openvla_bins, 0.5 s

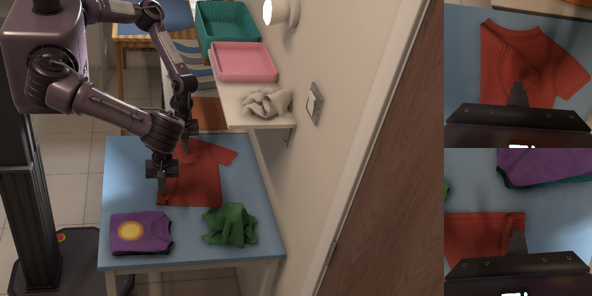R -211 144 1635, -9 77 63, -99 2 -16, 0. L -143 -1 1816, 2 77 64, 99 -10 9, 0. Base. Camera 1203, 9 -77 -63

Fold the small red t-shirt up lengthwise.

128 129 130 128 128 128 0 100 118 139 128 119 139 0 128 128 128
